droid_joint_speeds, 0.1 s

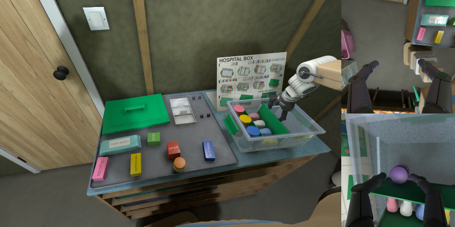R joints 90 65 -114 53 -56 2 -84, 412 -684 79, 20 -24 -95, -95 19 -25, 53, tips 0 -35 146, 0 34 147. L joints 154 32 -139 95 -82 49 -137, 368 348 385, 0 0 -100, 0 -100 0, 91, tips 0 54 146, 0 -53 147. Torso joints 529. Base. Head -18 46. Camera 96 -27 600, 66 -21 -72, -31 -95 0

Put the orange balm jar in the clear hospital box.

[0.62, 0.12, 0.07, 0.17, -0.62, -0.17, -0.14, 0.57, 0.000, 0.000, 0.000, 0.000, 0.000, 0.000, 0.00, 0.00, 0.00, 0.00, 0.00, 0.00, 0.00, 0.27, 0.000, 0.000, 0.000, 0.000, 0.000, 0.000, 0.000, 0.000, 0.000, 0.00, 0.00, 0.00]
